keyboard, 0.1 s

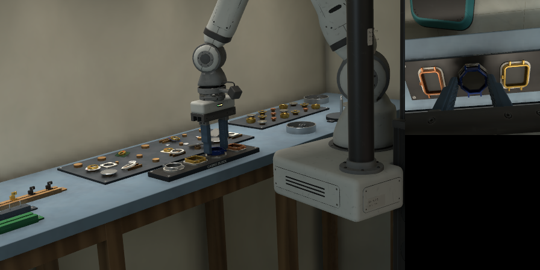R 6 423 1627, 1 100 -1, -72 0 -69, 46. Camera 454, -2 23 97, 100 6 0

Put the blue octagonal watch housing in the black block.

> f2 x3
